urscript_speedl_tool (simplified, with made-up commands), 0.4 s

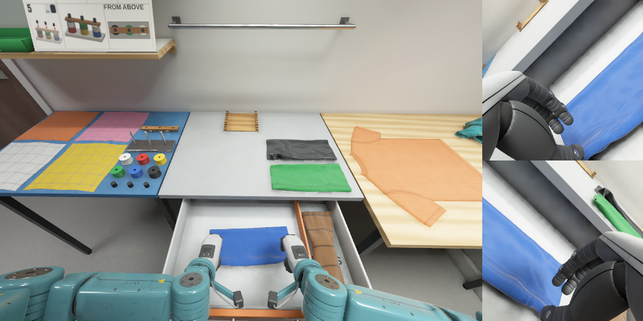R 133 589 190, 0 99 14, 1 -14 99, 26, tips 15 26 124, 21 67 125, 4 67 125. L -73 590 192, 0 99 14, -2 14 -99, 25, tips 15 -27 124, 22 -68 125, 4 -67 125. Base. Head 0 45. Camera 1292, 0 71 71, 100 0 0

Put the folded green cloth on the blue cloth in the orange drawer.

right: speedl(in_tool([-0.014, 0.076, -0.101, 0.00, 0.00, 0.00]), a=5)
right: rq_move(186)
right: set_thumb([0.000, 0.000, 0.000])
right: set_index([0.000, 0.000, 0.000])
right: set_middle([0.000, 0.000, 0.000])
left: speedl(in_tool([0.020, -0.074, -0.099, 0.00, 0.00, 0.00]), a=5)
left: rq_move(187)
left: set_thumb([0.000, 0.000, 0.000])
left: set_index([0.000, 0.000, 0.000])
left: set_middle([0.000, 0.000, 0.000])
set_base([0.000, 0.000, 0.000])
set_head([0.00, 0.00])
